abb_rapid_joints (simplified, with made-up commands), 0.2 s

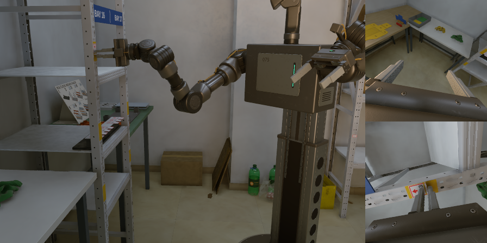R joints 61 -1 3 92 66 -41 -147, 709 -483 1321, 71 -70 -5, -4 4 -100, 10. L joints 1 121 17 142 -35 -9 -40, 465 329 1265, 77 -28 -58, -34 -94 0, 110. Torso joints 787. Base. Camera 1327 806 1380, -62 -74 -25, -77 64 0
T_ROB_R: MoveAbsJ [60.7,-0.9,2.7,92.4,65.9,-40.6,-146.6], v10, fine, tool0;
T_ROB_R: g_MoveTo 10.4;
T_ROB_L: MoveAbsJ [1.1,121.3,17.4,142.3,-35.4,-8.7,-39.5], v10, fine, tool0;
T_ROB_L: g_MoveTo 110.0;
Set_torso [786.7];
Set_base [0.0,0.0,0.0];

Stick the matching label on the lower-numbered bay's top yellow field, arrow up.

T_ROB_R: MoveAbsJ [60.7,-0.8,2.8,92.4,65.7,-40.6,-146.5], v20, fine, tool0;
T_ROB_R: g_MoveTo 15.3;
T_ROB_L: MoveAbsJ [1.2,121.2,17.4,142.4,-35.4,-8.7,-39.5], v10, fine, tool0;
